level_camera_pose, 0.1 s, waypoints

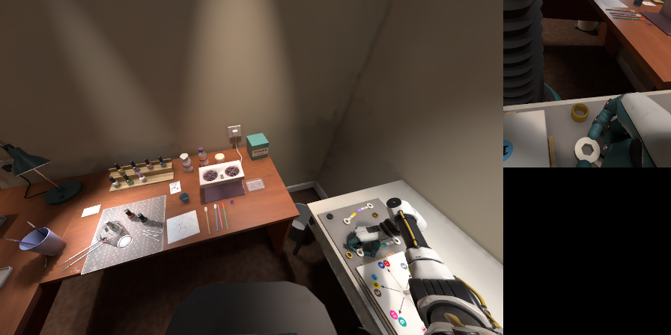R 431 730 224, -13 91 -40, -95 0 31, 13, tips 17 27 106, 17 67 107, 6 44 67, -10 41 60, -21 40 54. Base. Camera 1516, 0 71 70, 100 0 0
R608683306487591460405500531013t500500500i500500500m500500500r500500500l500500500 B500500500

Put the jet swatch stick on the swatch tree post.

R608678306486591460405500532011t500501500i500499500m500500501
